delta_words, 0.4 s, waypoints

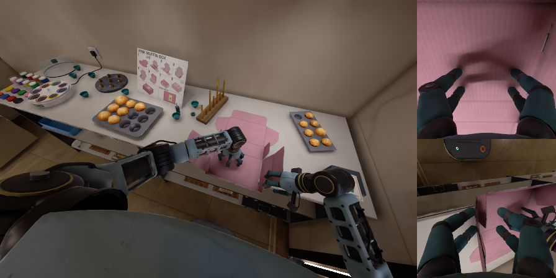R 255 565 174, -31 91 26, -87 -38 32, 35, tips 19 -26 131, 19 26 131, -19 25 131, -19 -25 131. L 116 675 343, 3 100 7, -94 0 35, 81, tips 19 49 131, 19 -49 131, -19 -48 131, -19 48 131. Base. Head 18 55. Camera 692, 0 82 57, 100 0 0

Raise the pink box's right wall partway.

R right 13 down 3 near 4 tipleft 1 open 1t500500500i500499500m500500500r500502500 L left 1 down 5 tipaway 0 close 15t500496500i500500500m500500500r500500500 B500500500
